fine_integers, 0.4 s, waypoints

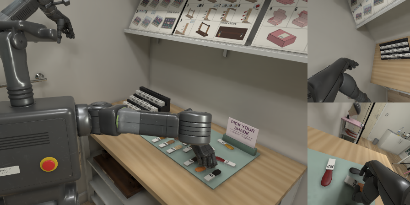R -5 -663 34, 1 -22 -97, -99 -11 2, 17, tips 17 24 106, 17 69 108, 7 44 74, -10 40 66, -22 39 60. L 509 -122 509, 7 -4 -100, -86 50 -8, 96, tips 15 12 123, 21 -106 124, 4 -106 125, -13 -107 122, -28 -104 102. Base. Camera -660 -179 650, 87 -30 -39, -31 -95 3
-472,-66275,3409,22160,-19745,2296,1688,1658,2431,10643,1712,6884,10751,662,4354,7415,-967,3985,6614,-2155,3935,5963,50884,-12236,50869,-15482,26823,-1035,9600,1506,1198,12309,2109,-10565,12424,398,-10619,12530,-1254,-10690,12154,-2813,-10439,10221,0,0,0

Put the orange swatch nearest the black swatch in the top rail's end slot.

-157,-66650,903,22106,-19707,2288,1642,1658,2531,10643,1712,6784,10751,664,4351,7414,-978,4033,6567,-2137,3889,5981,50937,-12266,50876,-15482,26835,-1024,9600,1506,1197,12309,2109,-10565,12424,398,-10619,12530,-1253,-10690,12154,-2813,-10439,10221,4,4,1
